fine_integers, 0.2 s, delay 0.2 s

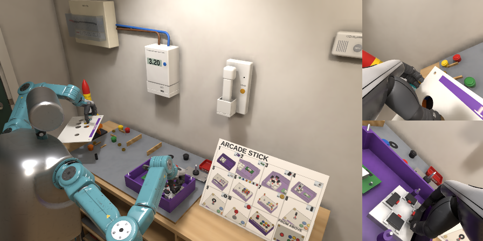R 437 -445 64, 0 0 -100, 100 -2 0, 13, tips 15 27 124, 15 65 126, 7 45 62. L 502 210 184, 3 2 -100, -88 -47 -4, 65, tips 15 -7 124, 21 -88 125, 4 -86 126. Base. Camera -236 -981 842, 71 53 -46, 60 -80 -1
43736,-44519,6375,-22418,-21987,16,1273,1513,2707,12430,1537,6486,12575,668,4474,6230,50192,21028,18379,-26647,16041,-290,6491,1545,-692,12432,2099,-8808,12532,432,-8558,12567,0,0,0

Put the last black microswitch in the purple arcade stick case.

43749,-44527,5872,-22375,-22005,-27,0,1611,3585,12233,1668,5590,12369,667,4476,6222,50166,21018,18443,-26694,16068,-232,4998,1762,-3697,12026,2036,-6839,12336,443,-7626,12445,0,-17,0
